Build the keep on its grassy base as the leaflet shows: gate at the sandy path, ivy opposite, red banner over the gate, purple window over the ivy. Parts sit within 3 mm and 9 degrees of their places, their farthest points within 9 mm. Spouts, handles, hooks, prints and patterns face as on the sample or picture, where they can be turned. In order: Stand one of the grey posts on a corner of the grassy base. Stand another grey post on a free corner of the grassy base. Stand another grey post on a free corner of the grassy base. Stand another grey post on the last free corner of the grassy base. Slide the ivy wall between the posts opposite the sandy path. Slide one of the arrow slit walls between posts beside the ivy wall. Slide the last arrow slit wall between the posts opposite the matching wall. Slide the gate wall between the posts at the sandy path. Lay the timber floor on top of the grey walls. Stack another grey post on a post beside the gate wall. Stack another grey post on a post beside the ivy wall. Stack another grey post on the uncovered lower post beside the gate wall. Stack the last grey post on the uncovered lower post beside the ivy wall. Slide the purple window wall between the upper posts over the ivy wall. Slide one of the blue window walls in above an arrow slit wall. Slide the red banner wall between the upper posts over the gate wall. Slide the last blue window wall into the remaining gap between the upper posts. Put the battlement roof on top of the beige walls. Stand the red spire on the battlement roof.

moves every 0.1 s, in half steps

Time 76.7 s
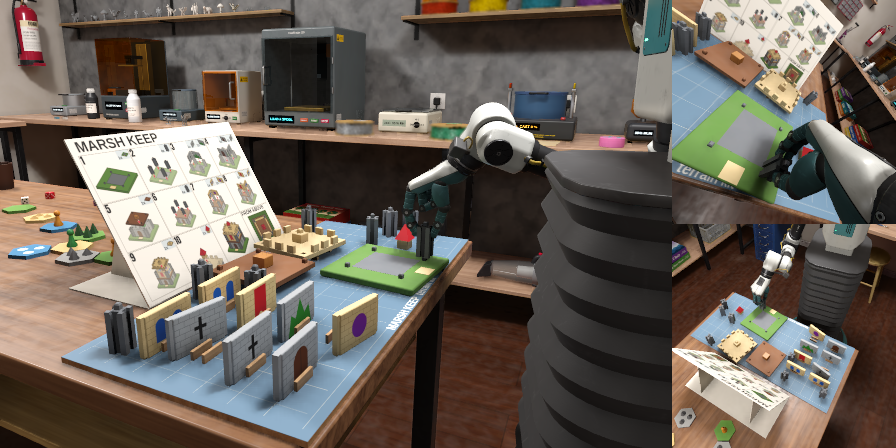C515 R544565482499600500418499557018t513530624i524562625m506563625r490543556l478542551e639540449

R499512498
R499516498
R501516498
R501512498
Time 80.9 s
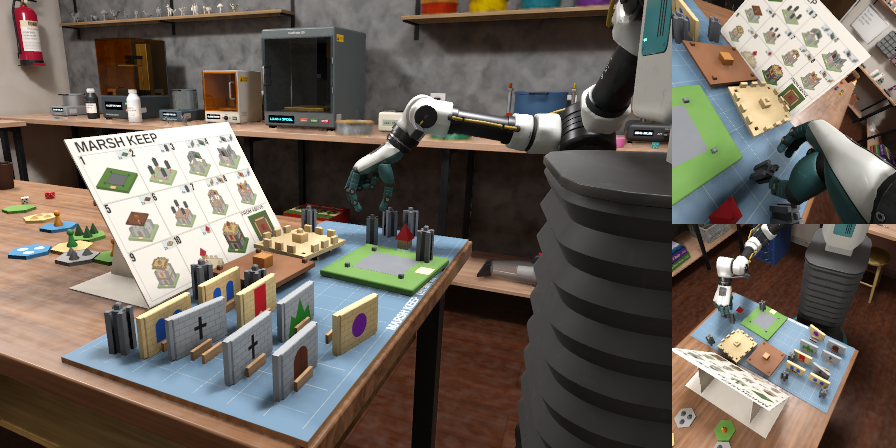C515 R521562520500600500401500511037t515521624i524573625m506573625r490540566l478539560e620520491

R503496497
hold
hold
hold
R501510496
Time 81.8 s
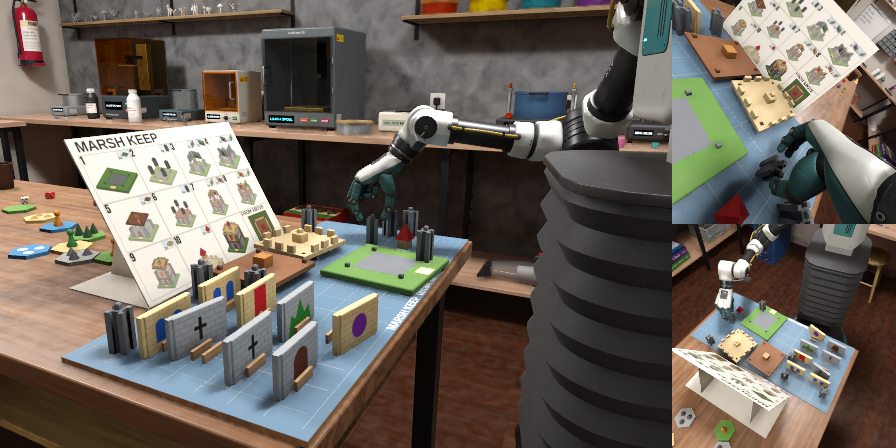C515 R521569520500600500401500511037t515521624i524573625m506573625r490540566l478539560e619523488

R499516498
hold
hold
R501498498
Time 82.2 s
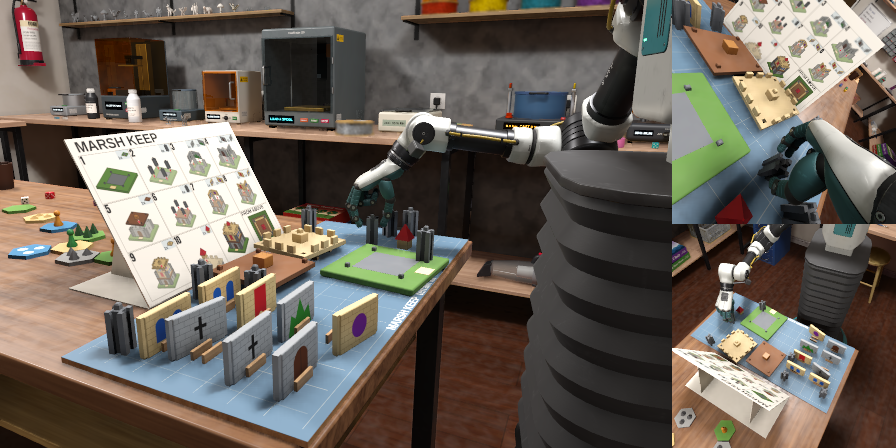C515 R521571520500600500401500511037t515521624i524573625m506573625r490540566l478539560e619525487

hold
hold
hold
Rt500505500i500496500m500496500
hold
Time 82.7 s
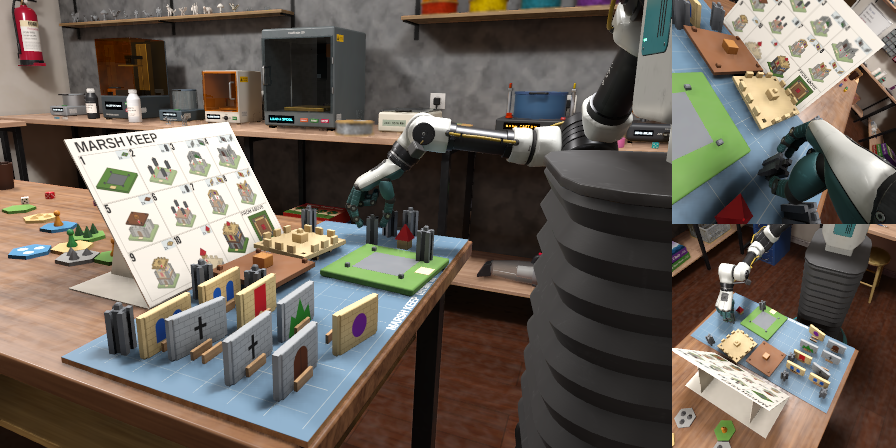C515 R521571520500600500401500511033t515523624i524571625m506571625r490540566l478539560e619525487

Ri500496500m500496500
Rt500504500i500496500m500496500
Rt500504500i500496500m500496500
Rt500504500i500496500m500496500
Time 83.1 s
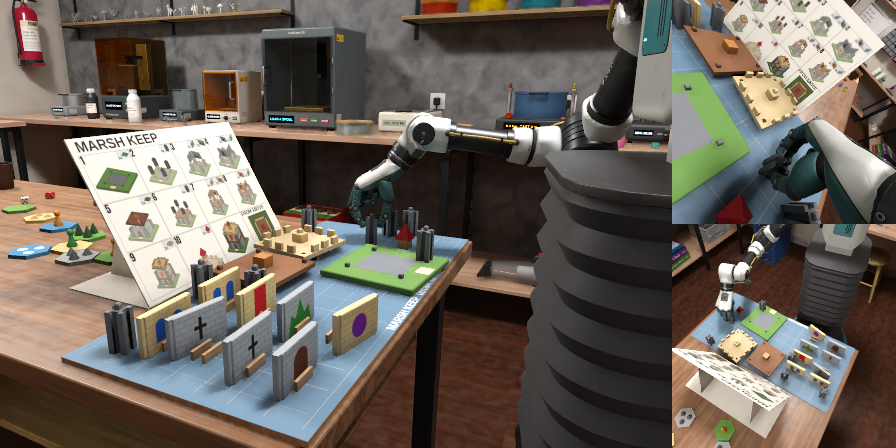C515 R521571520500600500401500511023t515528624i524566625m506566625r490540566l478539560e619525487

Rt500504500i500496500m500496500
Rt500499500i500495500m500501500
Rt500505499i499499500m500499500
Rt501514496i499496498m500495498r500500498l501500498
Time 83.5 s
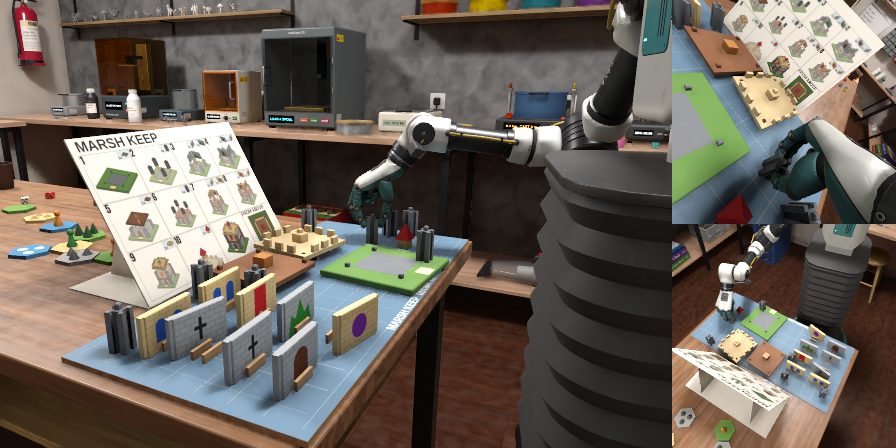C515 R521571520500600500401500511021t515528624i524564626m506565625r490540566l478539560e619525487

Rt502522493i499493497m500491496r500500497
Rt502514496i499494498m500493497l501500497
R501484498t501513496i499493498m499492497r500500497
R501464498r500500497l501500497
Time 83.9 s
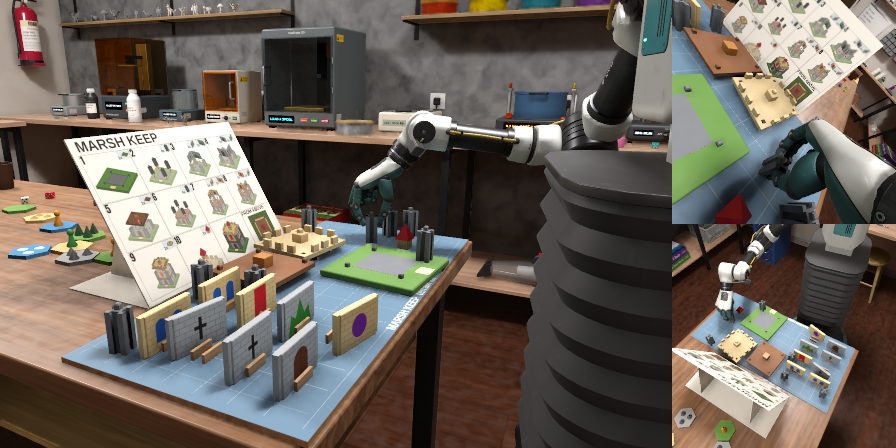C515 R521569520500600500401500511019t515530624i524564625m506565625r490540562l479539556e619524487

R502452486500492500500
R505456462500478500500m500493498r500500497l500500498
R508468444500468500500l500500498
R510480432500466500500
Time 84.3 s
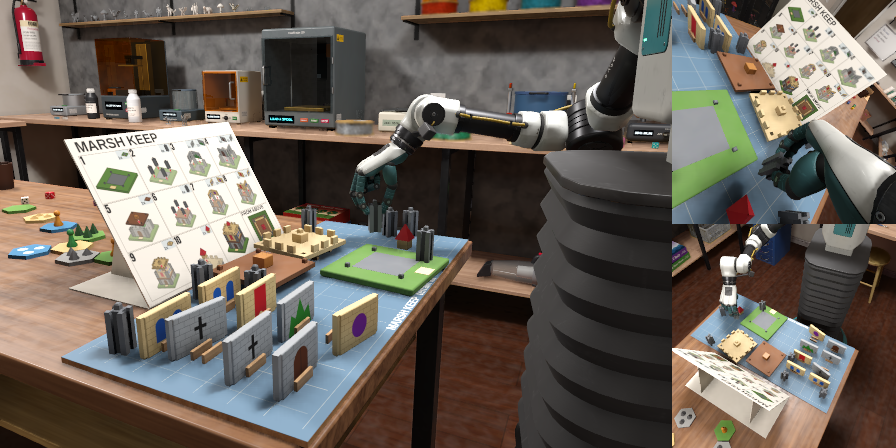C515 R522562511500600500400500494019t515530624i524564625m506565625r490540559l479539554e623519492

R509488428500464500500t501514496i499492498m500492497r500501498l500501498
R510490426498462499500t501513496i499493498m500493497r500501498
R510492426498462499500t501516496i499492498m499492497
R510494426500464500500t502518494i499491497m499491496r500501499l500501499
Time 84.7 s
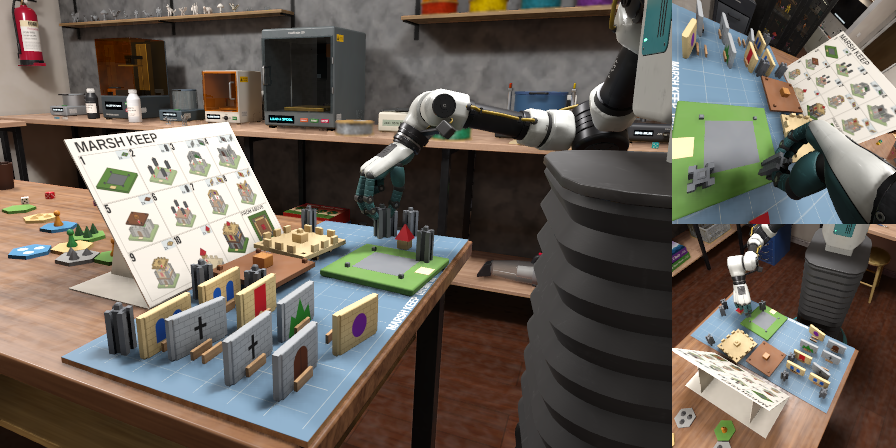C515 R525561496500600500406500466019t515530624i524564625m506565625r490541557l479540552e625519491

R509494428500464500500t501514496i499493498m499493497
R510494426498464499500r500501499l500501499
R510494426498464499500r499501499l500501499
R510494426500462500500m500493498
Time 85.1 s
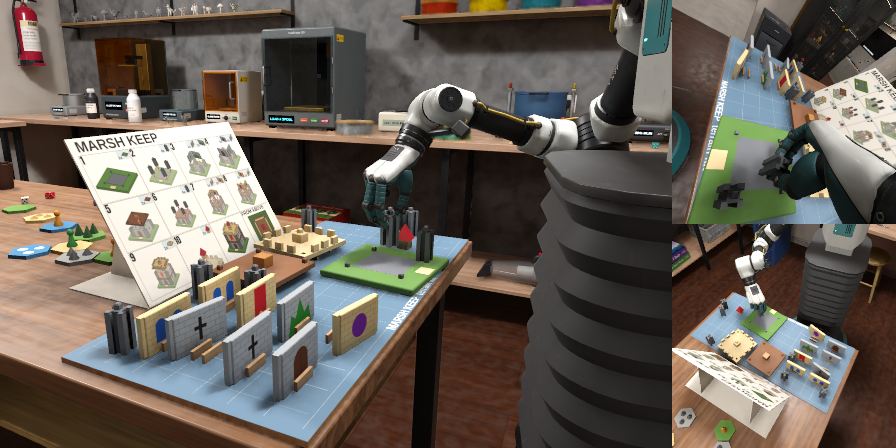C515 R527560480500600500418500442019t515530624i524564625m506564625r490542556l478542551e623525486

R509494428500462500500r500501499
R510496426500464500500
R509498428500464500500
R508502429500464500500
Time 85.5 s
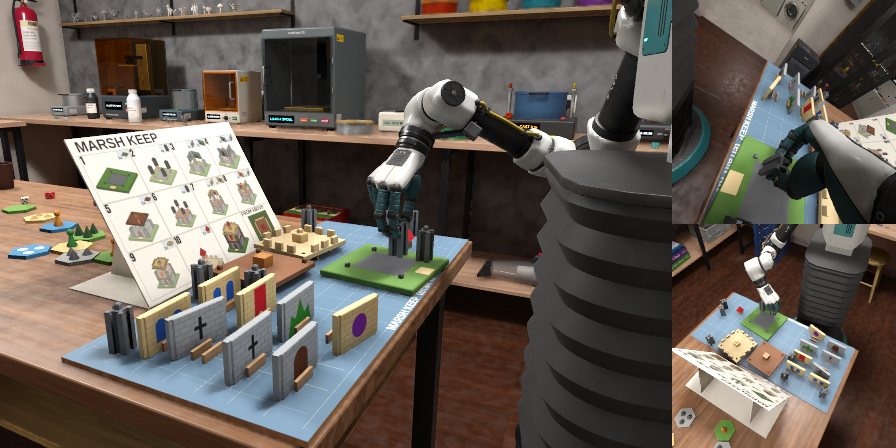C515 R529560464499600501438500422019t515530624i524564625m506565625r490543556l478542551e618534475

R508510444499472498500t501516495i499492498m500492497
R504520466499482498500t501513496i499493498m500493497
R501520484500490500500
R502510494500496500500
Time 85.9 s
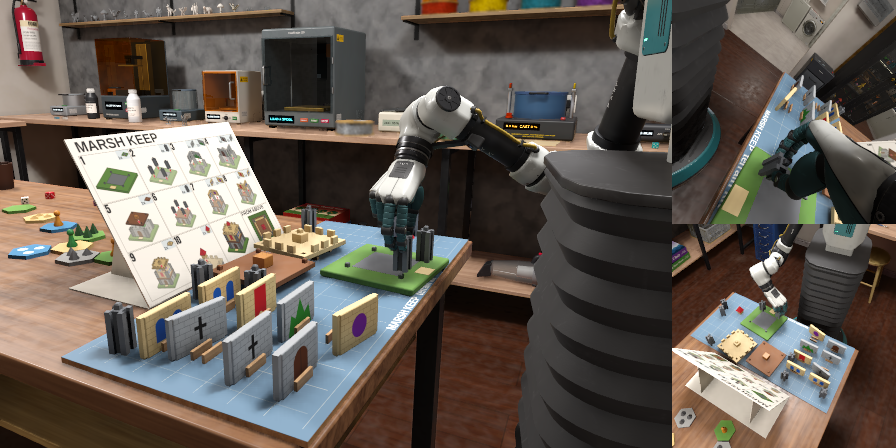C515 R530564458500600500448500415019t515530624i524564625m506564625r490543556l478542551e613540464

hold
hold
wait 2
R499498498
hold
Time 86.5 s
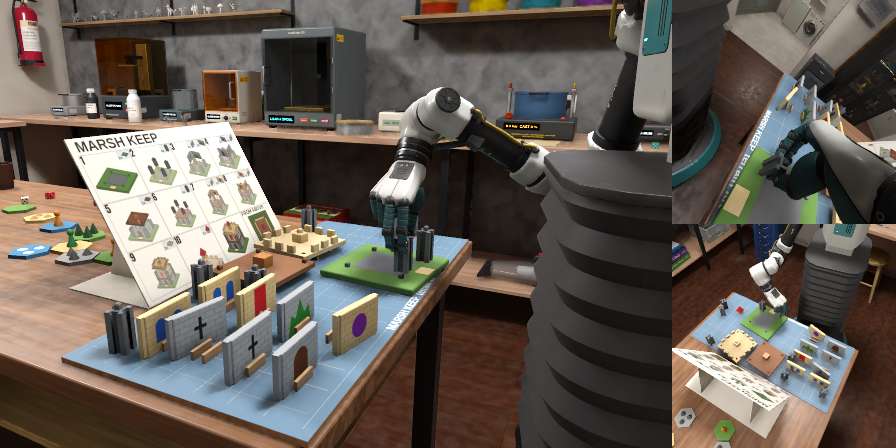C515 R530564458500600500448500415019t515530624i524563625m506564625r490543556l478542551e613540464

hold
R498498499499506502500
R496498499499510502500
R496500499499508502500
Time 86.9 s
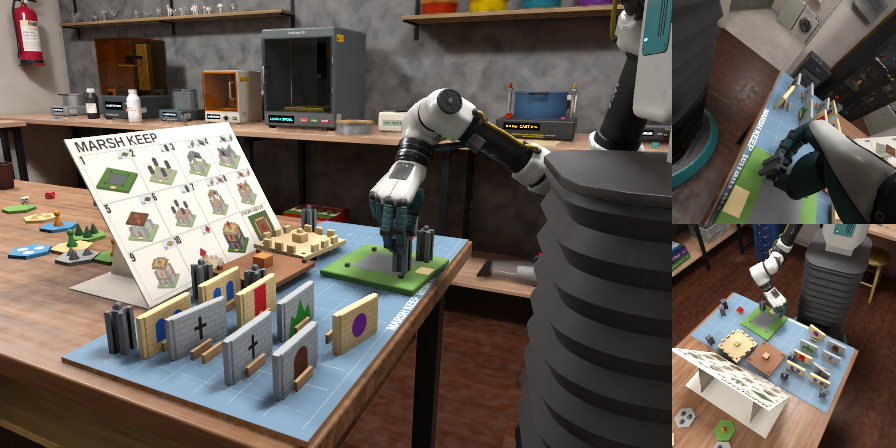C515 R530564458499600500444499417019t515530624i524563625m506564625r490543556l478542551e614540464

hold
R501502498
R501502498
R501504498
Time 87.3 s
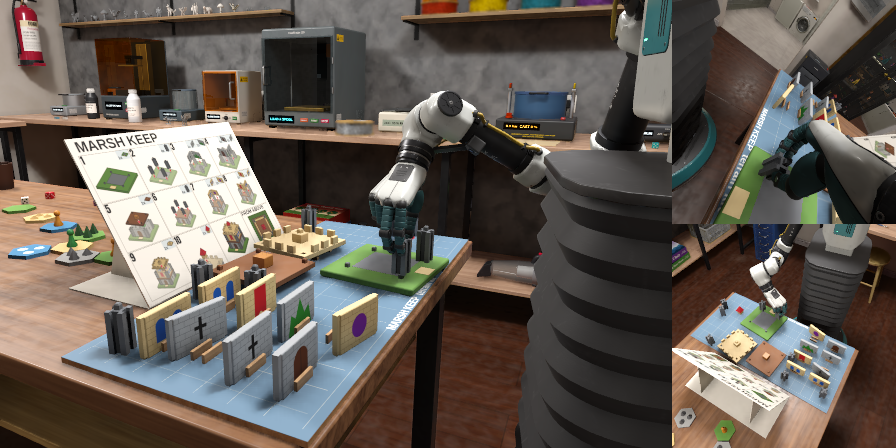C515 R529565458499600499443499418019t515530624i524563625m506564625r490543556l478542551e615540464

R501506498
R501512496
R501516496
R501514498t502516495i499493498m499492497
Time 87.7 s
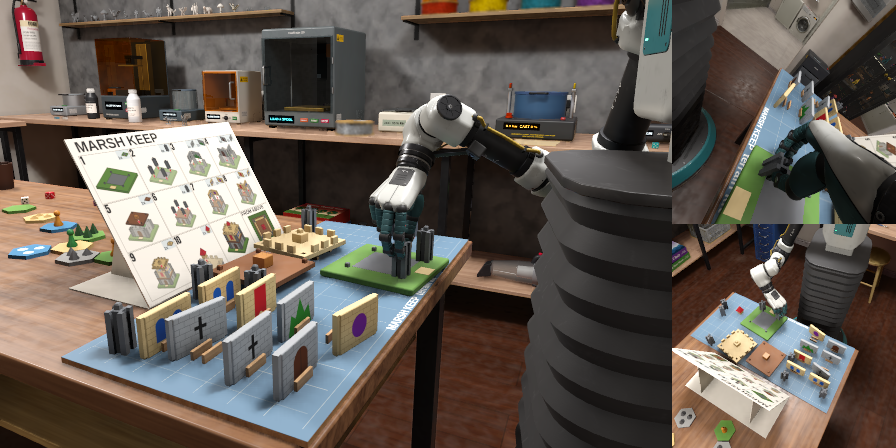C515 R530567458498600500443499418018t515530624i524563625m506564625r490543556l478542551e615541463

Rt502518495i499492498
Rt503520494i499491498m499491497
hold
R501512498t503523492i498489497m500489496
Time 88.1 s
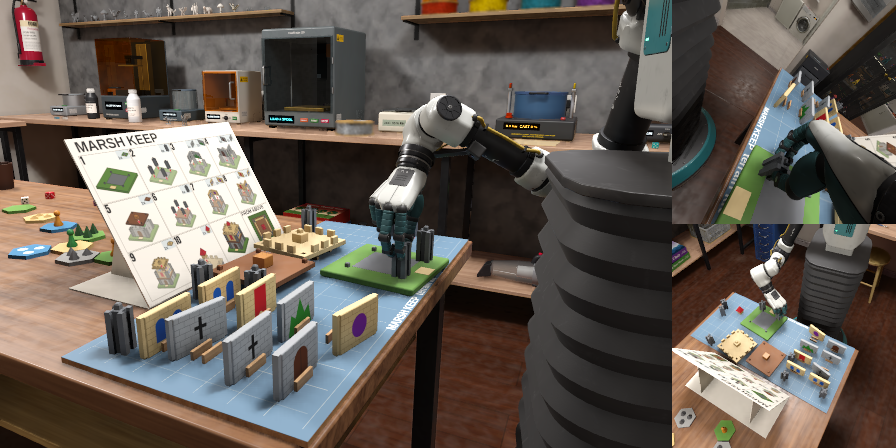C515 R529567458498600500444499417018t515531624i524563625m506564625r490543556l478542551e615541463

R502520499t504527489i498486495m500486494
R504528501t504528489
R504532501t503528489
R504530501
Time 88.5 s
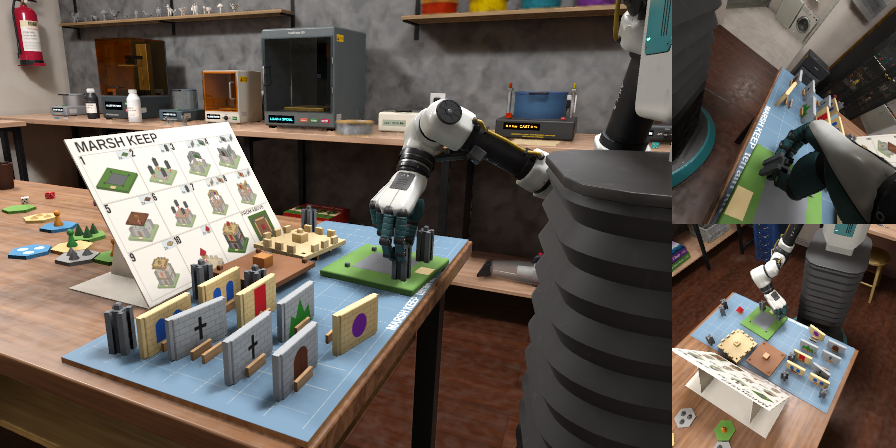C515 R530568458497600500444498418016t515531623i524562625m506563624r490543556l478542551e615541462

R504530501
hold
R504530501
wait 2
R502520501t503525490i498489496m499489496r499500501l500500501
R500512500t502511497i499498499m500497499r500499502l500500503
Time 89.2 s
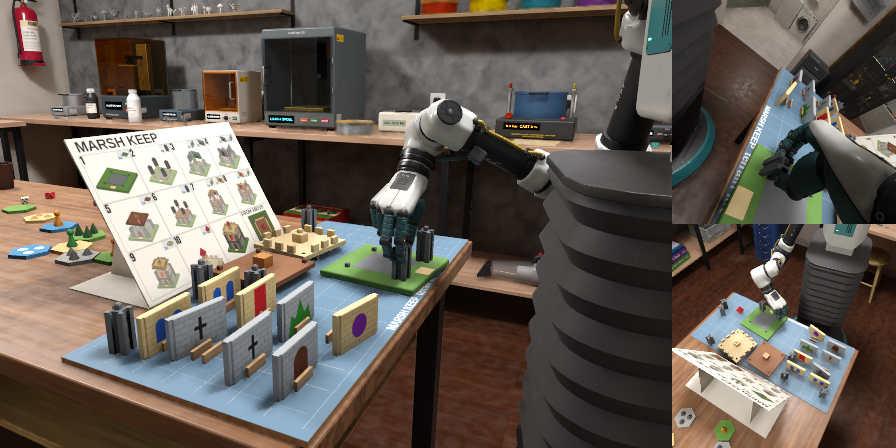C515 R530568458497600500443498418017t515531623i524562625m506564624r490543556l478542551e615541462

R500506500t501495500i500507500m500506501r500498506l500499505
R499498498t500490501i500510501m500509501r500498509l501498504
R499496498t500488501i500510501m500509501l501499503
R497492495i500505501l500500502
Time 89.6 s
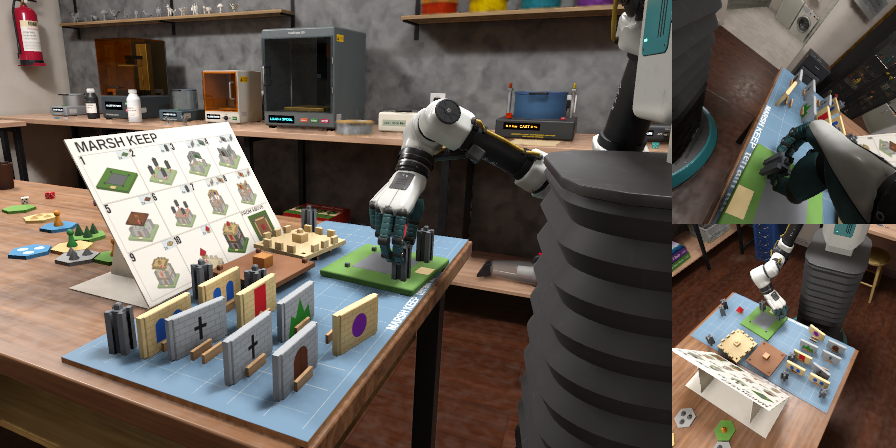C515 R530568458499600499443499418034t515523624i523572625m506572625r490540564l478540556e615541462

R499484496t500497500m500501500r500500502l500500502
R499474498
R499460502500502500500t500501500m500499500l500500501
R496448507500506500500l500500501
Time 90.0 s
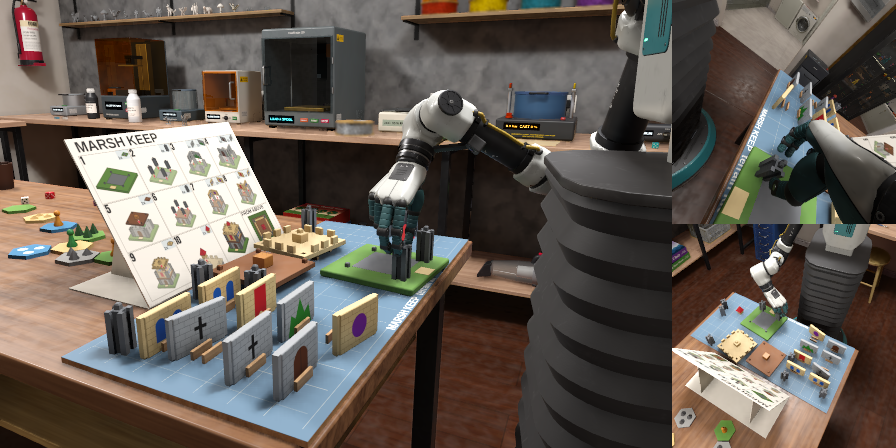C515 R529563458499600499443499418038t515520624i523573626m506573625r490540566l478540558e615540465

R483458528500518500500
R471474550500530500500
R465488563501536498500
R464494564501538498500l501499501
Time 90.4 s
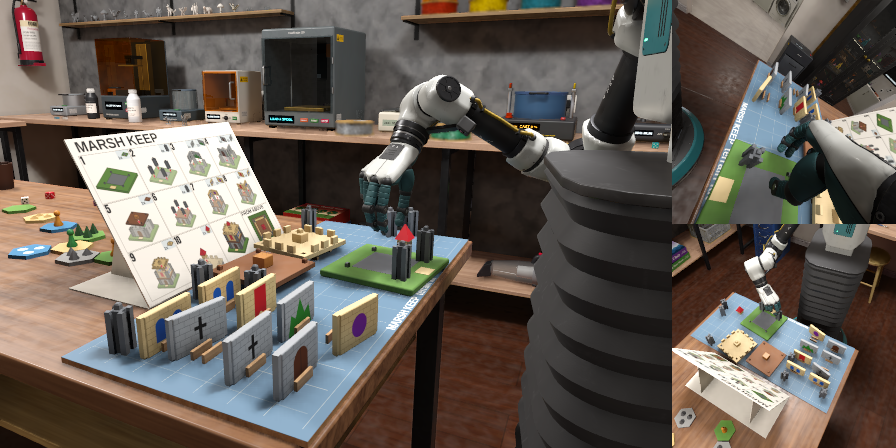C515 R524557468499600500428499430038t515520624i523573626m506573625r490540566l478540558e614535474

R464496564502538501500
R464498564502538501500
R465498563502538501500
R465498563500536500500
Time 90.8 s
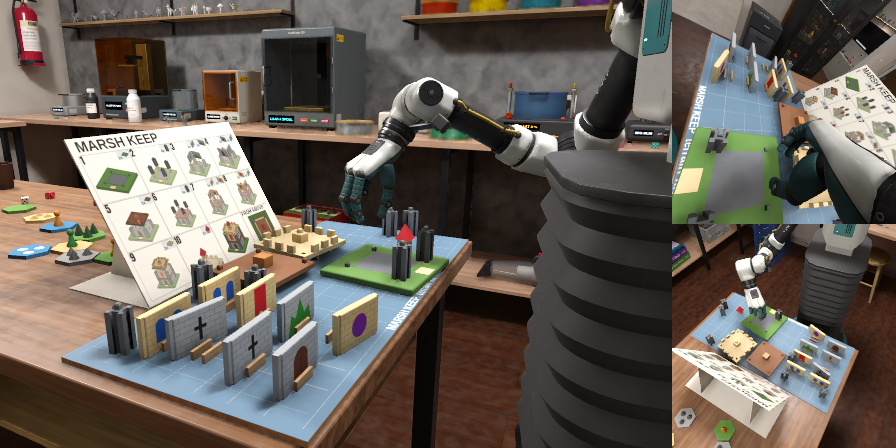C515 R516557482500600500411500454038t515520624i523573626m506573625r490540566l479539559e610532478

R465496563500536500500
R464498564502538501500
R465498563502538501500
R465498563502538501500
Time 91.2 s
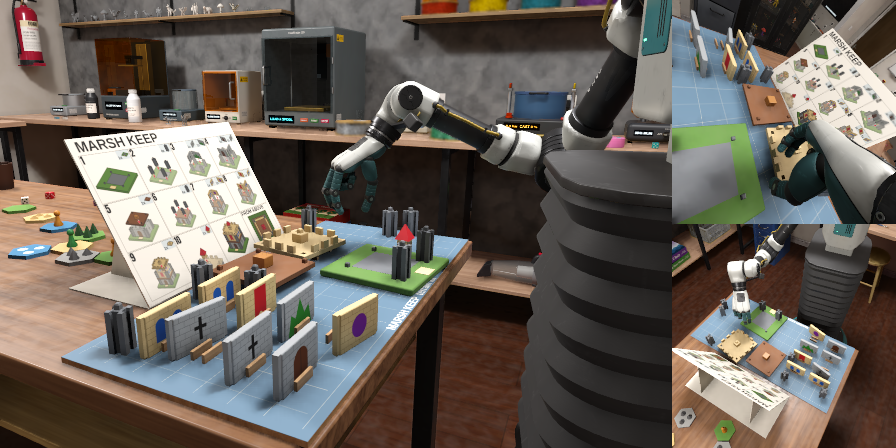C515 R509557497500600500402500480038t515520624i523573626m506573625r490540566l479539559e604532479

R465496563502536501500
R465496563502536501500
R465496563502536501500
R465498563502536501500
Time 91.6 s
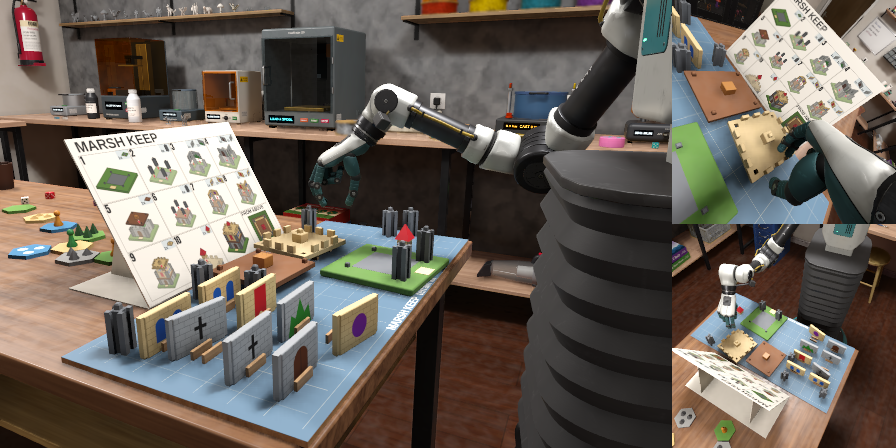C515 R501557511500600500400500507038t515520624i523573626m506573625r490540566l479539559e594531478

R465498561502536501500
R465496563500538500500
R465498563500538500500
R467498563502536501500
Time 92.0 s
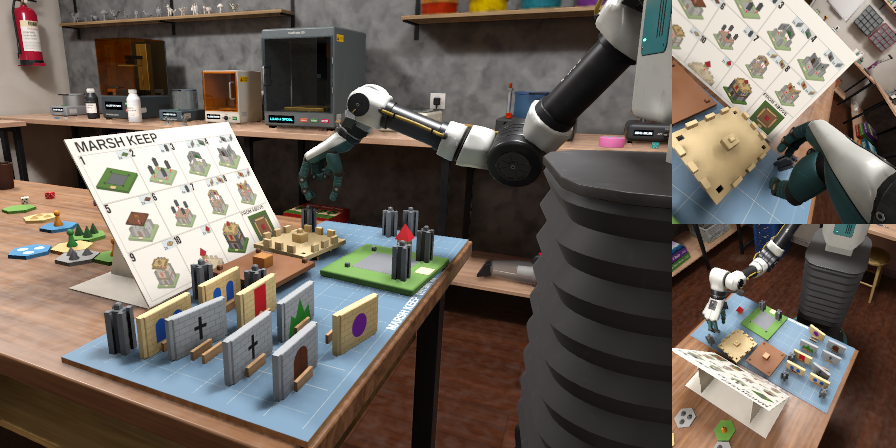C515 R493557526500600499406500535038t515520624i523573626m506573625r490540566l479539559e582527477

R468502559502536501500
R471506556502534501500
R478514537502526501500
R487520521502516499500
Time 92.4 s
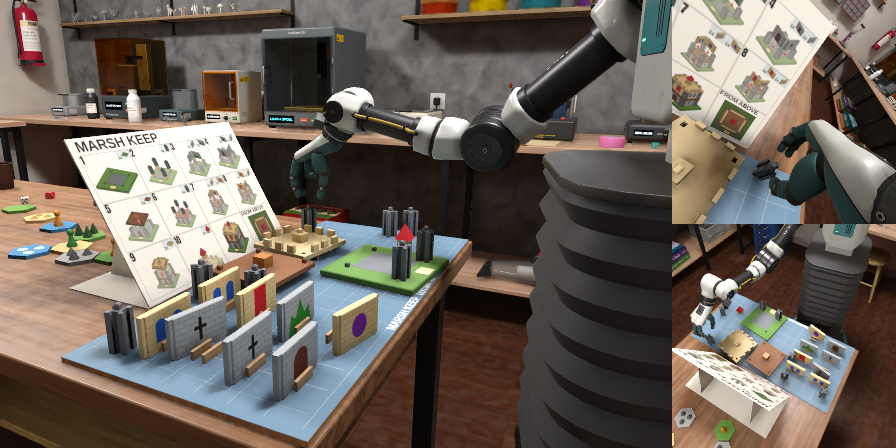C515 R486560537500600499417500556038t515520624i523573626m506573625r490540566l479539559e570521476

R496514507502508499500
R500502500502502501500
hold
hold
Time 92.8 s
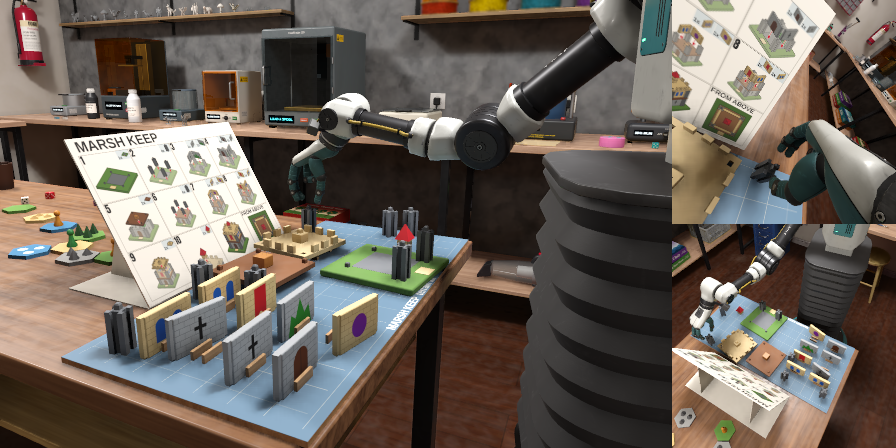C515 R486562539500600500419500559038t515520624i523573626m506573625r490540566l479539559e568520475

hold
R501508496
R501520496
R501530496
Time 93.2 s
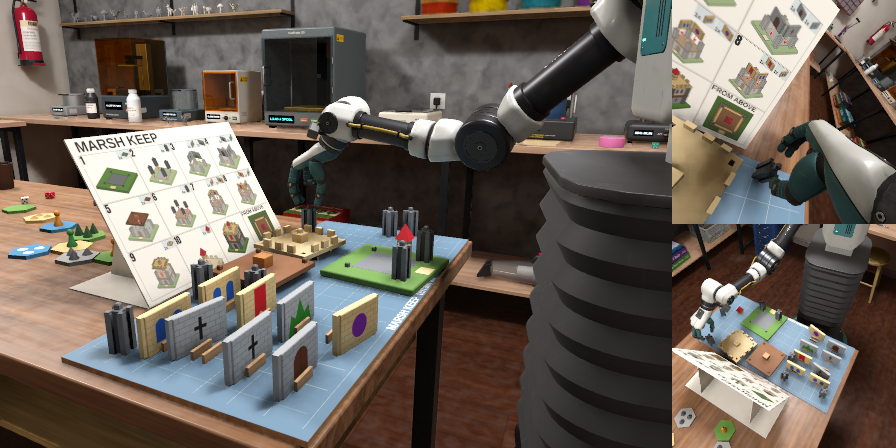C515 R486565539500600500419500559038t515520624i523573626m506573625r490540566l479539559e568520475

R503532497
R503526497
R503514497
R501504498
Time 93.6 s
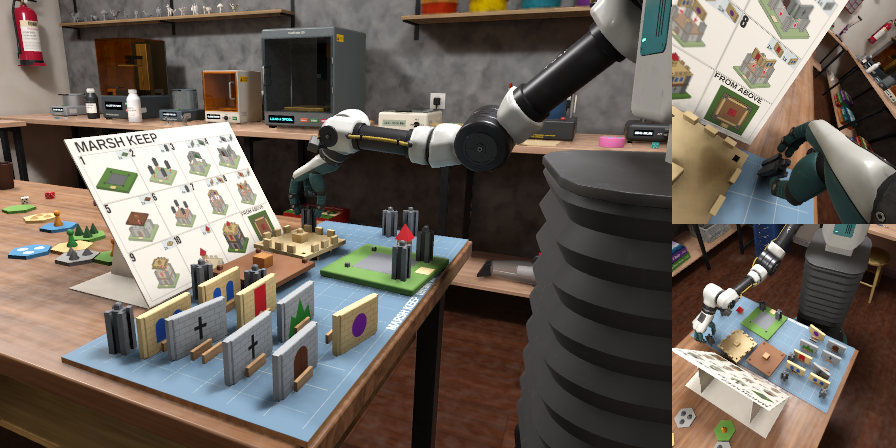C515 R486571539500600500419500559038t515520624i523573626m506573625r490540566l479539559e568521474

hold
hold
R501496496
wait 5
R503496497
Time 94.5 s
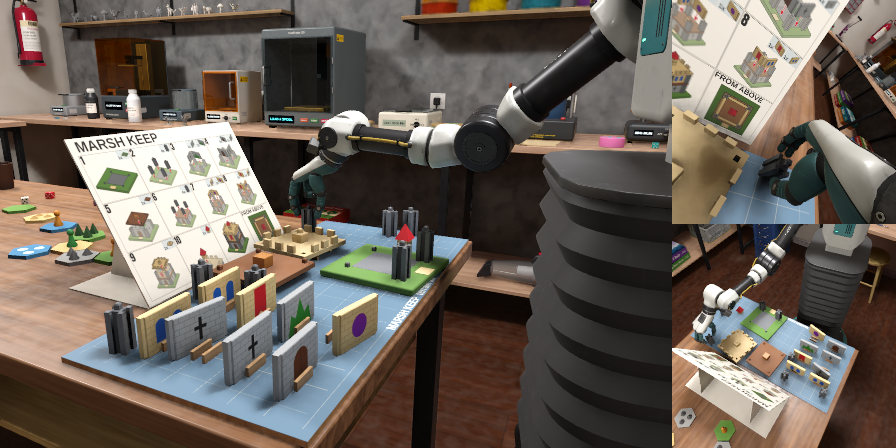C515 R486571538500600500419500559038t515520624i523573626m506573625r490540566l479539559e568521474

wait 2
R502494499
hold
Rt500504500i500494500m500496500
hold
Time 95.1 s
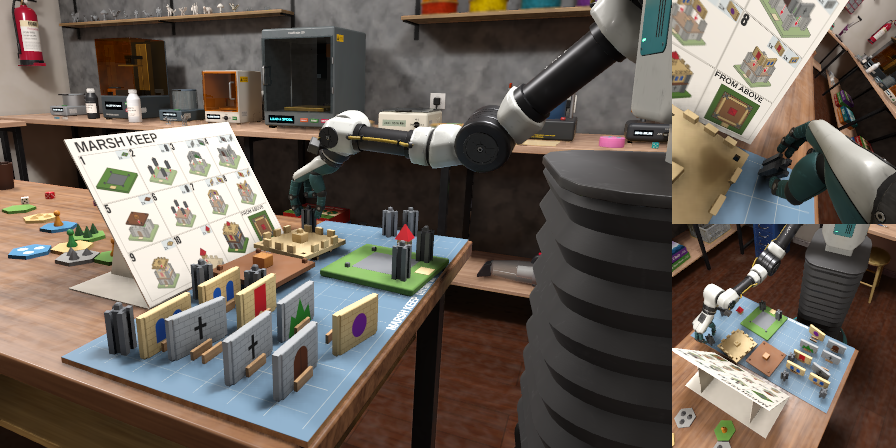C515 R486571539500600500419500559034t515522624i523570626m506571625r490540566l479539559e568521474

Rt500504500i500494499m500496500
Rt500504500i500494499m500496500
Ri500495500m500496500
Rt500503500m500496500
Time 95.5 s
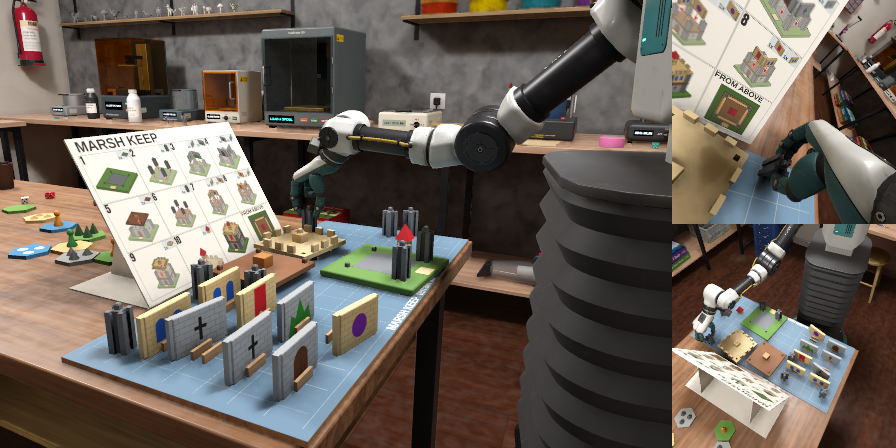C515 R486571539500600500419500559024t515526624i523564625m506566625r490540566l479539559e568521474

Rt500504500i500496500m500496500
Rt500499500i500499500m500496500
Rm500495500
Rt501505499i500497499m500499499
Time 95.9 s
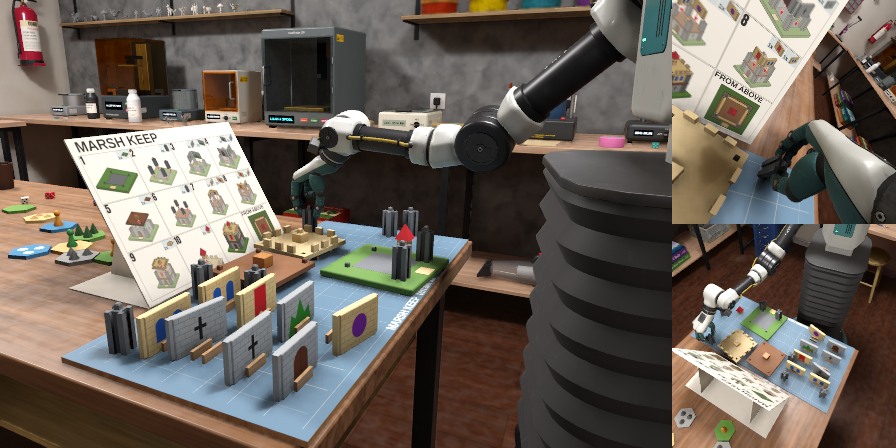C515 R486571539500600500419500559022t515525624i524563626m506562625r490540566l479539559e568521474

Rt501516496i499493498m500497498r500500497l500500498
Rt502523494i499490497m500494497
R501484496t502522493m500491496r500500497l501500497
R501462496i498488496r500500497
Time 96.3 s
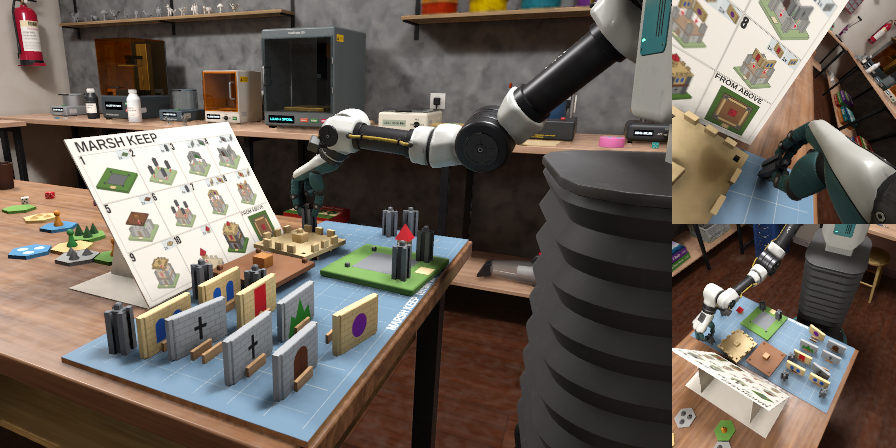C515 R486569538500600500419500559018t515529624i524562625m507563625r490540563l479539557e568521474

R510442486m499490496r500500497l501501498
R529430467500498500500r500500497l500500498
R546442445500496500500r500500497l500500498
R560464426500496500500
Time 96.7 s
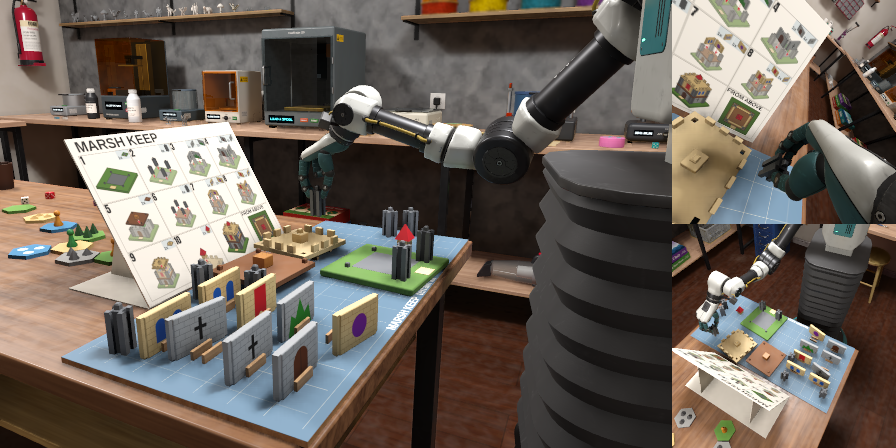C515 R492557530500600501418499557018t515529624i524562625m506563625r490540560l479540554e577526475

R569484416498496499500r500501497l500501498
R572492413498496499500
R570498412498496499500
R568500412498496499500t502520494r500501499l500501498
